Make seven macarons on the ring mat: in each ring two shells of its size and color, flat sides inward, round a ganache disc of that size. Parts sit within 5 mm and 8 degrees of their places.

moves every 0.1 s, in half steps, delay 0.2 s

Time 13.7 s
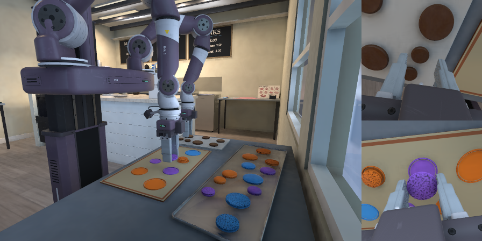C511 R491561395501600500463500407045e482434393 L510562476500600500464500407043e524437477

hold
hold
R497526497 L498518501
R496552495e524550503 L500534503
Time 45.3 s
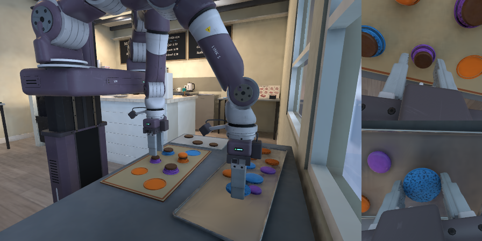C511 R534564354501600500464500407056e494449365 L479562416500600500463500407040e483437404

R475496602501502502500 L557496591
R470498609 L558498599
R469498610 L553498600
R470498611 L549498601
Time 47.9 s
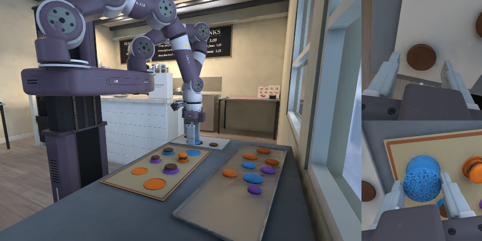C511 R513560436500600500463500407056e483441419 L513563496500600500463500407064e523437501

hold
R496528498 L497516500
R496556498 L496532501
R496556498 L496532501
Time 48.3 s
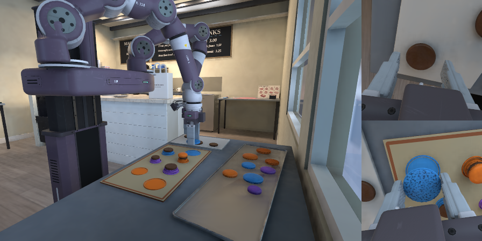C511 R513560436500600500463500407056e483441419 L513563496501600500463500407064e523437501

R499534498 L497518500
R496516498 L499508498
hold
hold
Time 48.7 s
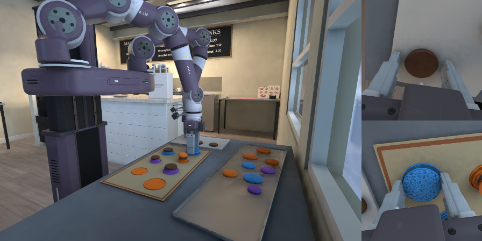C511 R513570436500600500463500407056e485450420 L512569497500600500463500407064e524444502

hold
R499500498500500500511 L497498500500500500479
hold
hold
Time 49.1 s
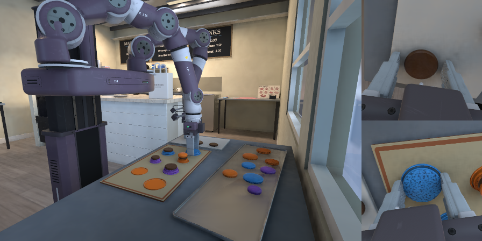C511 R512571436500600500463500407056e485451421 L512570496501600500463500407064e524444502

hold
R499484498 L499484498
R499460498 L499462498
R505448493 L495450488
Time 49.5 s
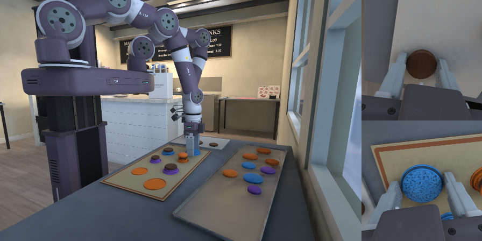C511 R512571436500600500463500407067e485451420 L512570497500600500463500407044e524444502

R515454481 L493456471
R533468465500500500493 L490470450
R550482454 L489482430
R560492444 L483492417
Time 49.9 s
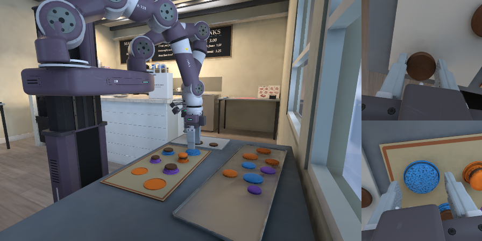C511 R513564435500600500463500407067e485444418 L512562495501600500463500407043e523436498

R565496438 L477498408500502500500
R565498438 L472498408
R566498436 L468498409
R566498436 L465498411
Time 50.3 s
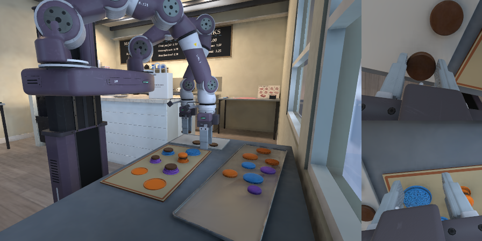C511 R526561424500600500463500407060e490445410 L509559477500600500463501407043e527435479

R566498436 L460500412
R565498440 L460500415
R559498446 L461500422498500501500
R545496455 L467500438
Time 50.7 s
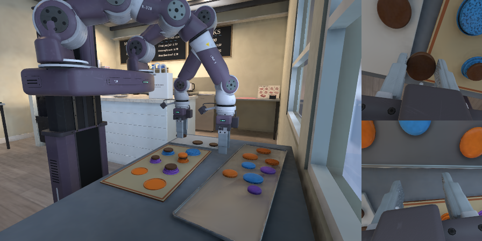C511 R540561410500600500463500407060e495451400 L502559459501600501463501407043e524437451

R530498468 L474500459
R517498483 L483500478
L492500491
Le512504489
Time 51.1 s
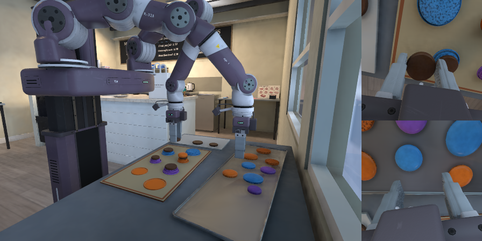C511 R551561401500600501463500407060e498458394 L495560445500600501463501407043e515437432

R498498501
hold
hold
B504500500
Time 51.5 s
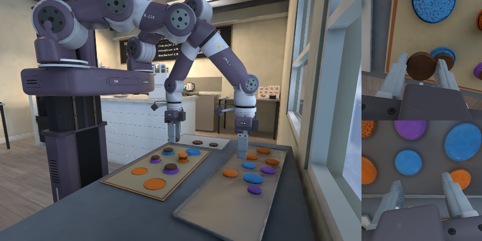C511 R552560400500600500463500407060e498458394 L495560444500600500463500407043e515438430

B515500500
B530500500
B541500500
B543500500
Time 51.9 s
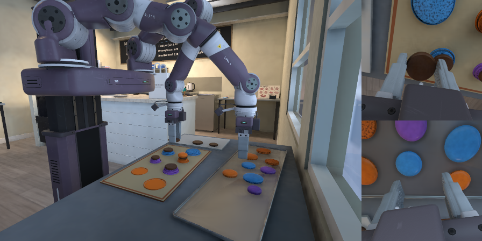C511 R553560400501600500463500407060e501458393 L496559444500600500463500407043e517438429

B536500500
B522500500
hold
hold
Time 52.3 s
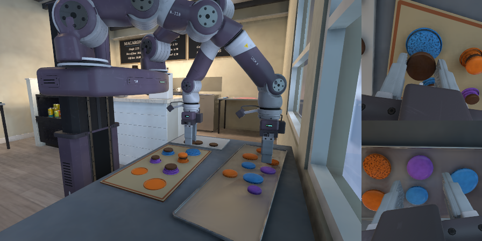C511 R570561393500600500463500407060e516458387 L514560437499600500463500407043e532438423

hold
hold
hold
hold
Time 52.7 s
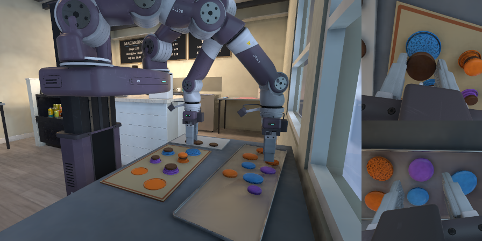C511 R570560393501600500463500407060e517457386 L513559437500600500463500407043e534438422

hold
hold
hold
hold
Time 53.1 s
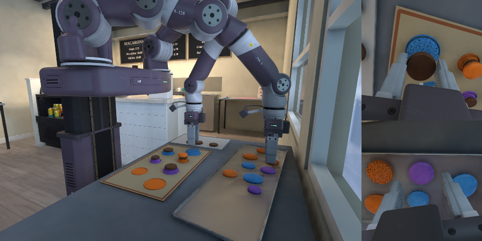C511 R571561392500600500463500407060e518458386 L514560437500600500463500407044e534438422

R500530500 L502522496
R500558500 L505542493
R498560501 L506540495
R498538501 L503524497
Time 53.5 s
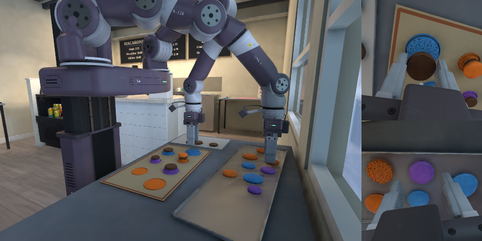C511 R571562393500600500463500407060e518460386 L514561437500600500463500407043e534440422

R497516500 L499510498
R497504500
hold
hold
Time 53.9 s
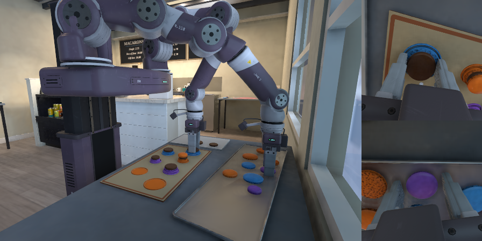C511 R571572393500600500463500407060e518470386 L515568436500600500463500407044e535446421

R499498498500500500484 L498498501500500500515
hold
L497500500
hold
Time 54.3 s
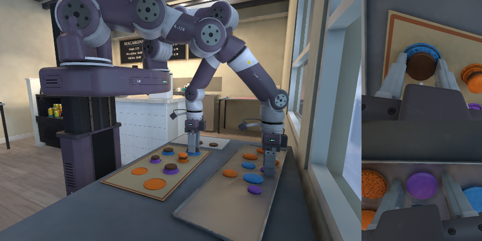C511 R571572393500600500463500407060e518470386 L515568436500600500463500407058e535446421

R497494500 L499496498
R496470501 L500478500
R493448501 L503462500
R479444500 L516462500
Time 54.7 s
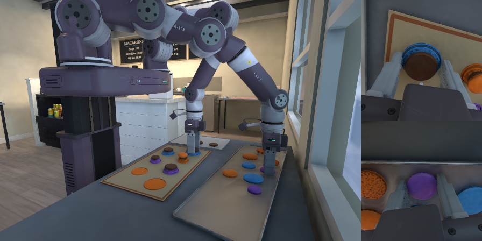C511 R571572393500600500463500407045e518470386 L515568436500600500463500407059e535446421

R457456500 L533470501500500500512
R435474502 L555482499
R416488502 L574492499
R404496500 L585498500
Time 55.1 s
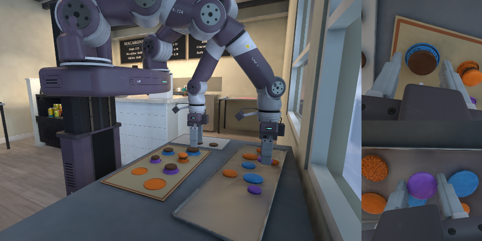C511 R567562393501600500463500407045e517456386 L519561436500600500463500407070e536437425

R398498499 L591498500
R394498500 L591498500
R394498500 L591498500
R397500501 L591498500
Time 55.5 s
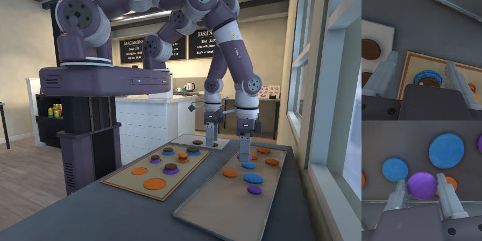C511 R551561393501600500463500407045e512443387 L533560436500600500463499407071e541433434

R397500501 L591500500
R395500502 L592500499
R395500502 L592500499
R395500502 L591502500
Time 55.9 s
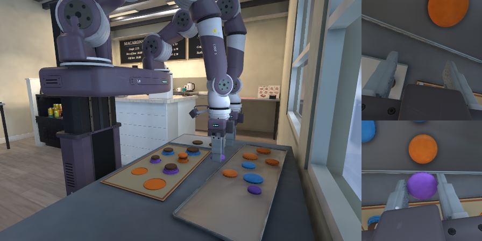C511 R527560393501600500463500407045e506436389 L555560436499600500463500407071e544434440

R398500499 L589506501
R405500498 L584510501
R415500500 L572514500500498497500
R436500500 L554512501
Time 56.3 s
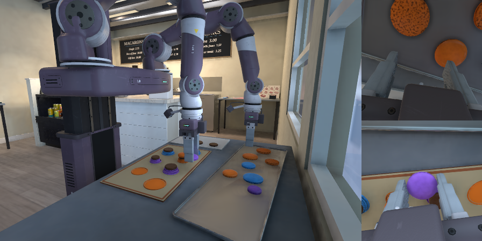C511 R506560394501600500463500407045e500433393 L575560436499600500463499407071e548439444

R457500500 L533508501
R479500500 L516504500
hold
R497498500 L499498498502500499500
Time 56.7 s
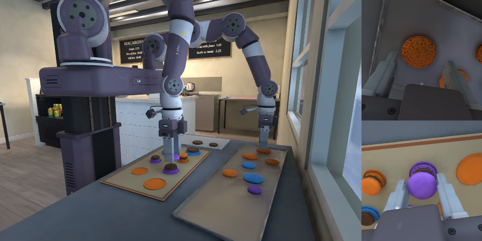C511 R492560394500600500463500407045e497433396 L587563436499600500463499407071e551447445

L496498498
hold
R499502498 L497502500
R499516498 L500516503
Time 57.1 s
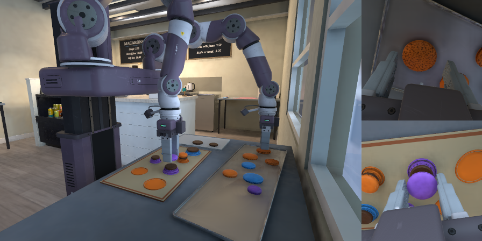C511 R491560394500600500463500407045e497433396 L588563436500600500464500407071e551448445

R499530498 L501530504
R500528500 L500528503
R498518501 L498520501
R497508500
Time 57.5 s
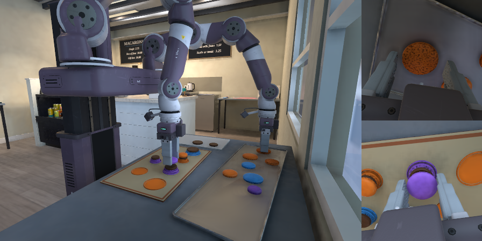C511 R491564394500600500463500407045e498437396 L588567437500600500463500407071e552451445

hold
hold
R497500500500500500510 L499498498500500500483
hold
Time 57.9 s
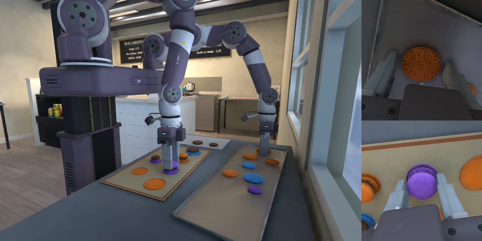C511 R491566394500600500463500407045e499439397 L588569437500600500463500407071e552453445

hold
hold
R499496498 L497494500
R499484498 L497474500
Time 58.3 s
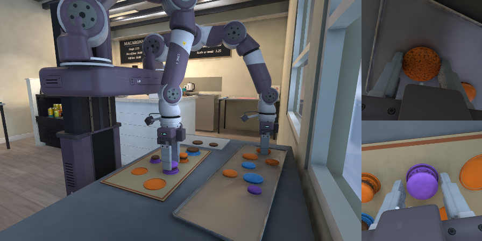C511 R491567394500600500463500407055e499440397 L588570437500600500463500407055e552453445

R497470497 L495454497
R494470484 L478452487
R493476468500500500539 L459462478
R493486450 L437476462
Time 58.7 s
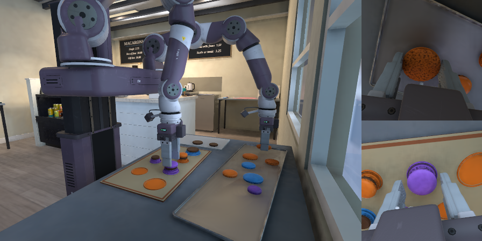C511 R491563394500600500463500407055e498436396 L588564437500600500463500407055e551449445

R491492436 L419488451
R489494427 L409494445
R488494423 L403496441
R488494423 L400498441
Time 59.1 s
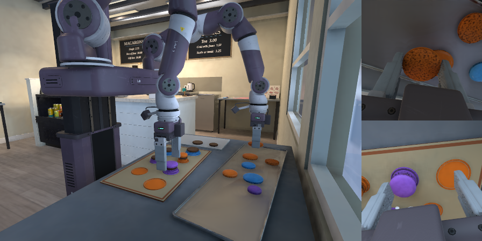C511 R490560383500600501463500407094e499433386 L574560429501600500463500407055e547440439

R486492424 L399500443
R486490424 L399498443
R486490424497500500500 L402498443
R485488425 L400498441
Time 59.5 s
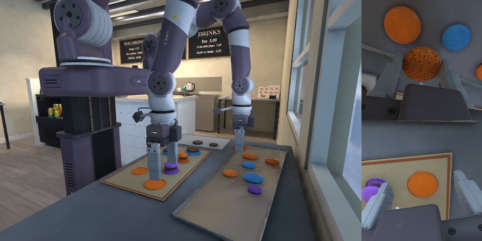C511 R488559367500600501463501407094e498432367 L554560416501600500463501407055e539436427

R485486425 L400500441
R484484424 L402500443
R482484425497500500500 L400500444
R483484427 L403500444
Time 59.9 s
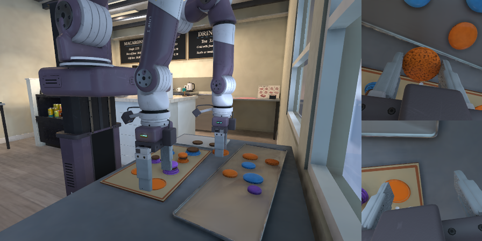C511 R485557354500600501463501407094e492429350 L536559405500600500463500407055e527434413

R483482427 L404498443
R482478428 L406498439500502500500
R480478429 L406498439
R482476431 L405498437
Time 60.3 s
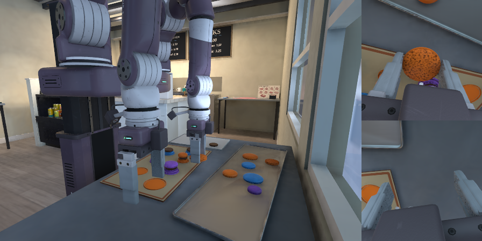C511 R481553336501600501463501407094e482426337 L513560392500600500463500407055e511434401

R482476431 L406496436
R482476434498500501500 L413496441
R485478441 L424496447
R489480457 L443498460
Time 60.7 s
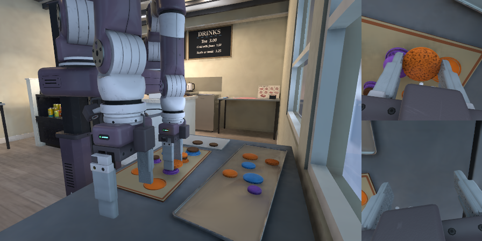C511 R477549322501600500463501407094e474422329 L493560381500600500463500407055e493434392

R493486471 L462498475499500498500
R497492487 L479500489
Le491508524
hold
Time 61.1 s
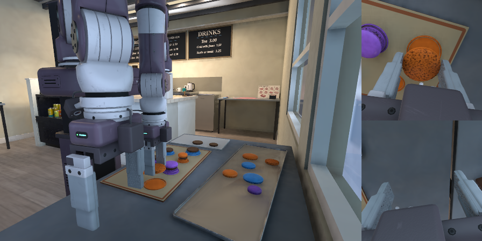C511 R475546314500600500463500407094e471419323 L482560373501600500463501407055e481435389

hold
L498498504
hold
hold
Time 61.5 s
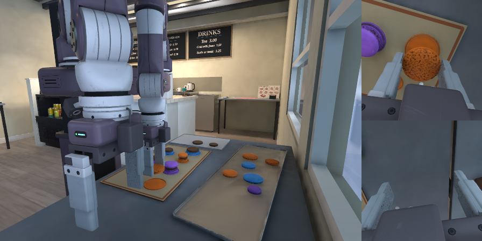C511 R475546313500600500463500407094e470419322 L482560373501600500463500407055e480436391

R500498503
hold
L501498504
L501500507
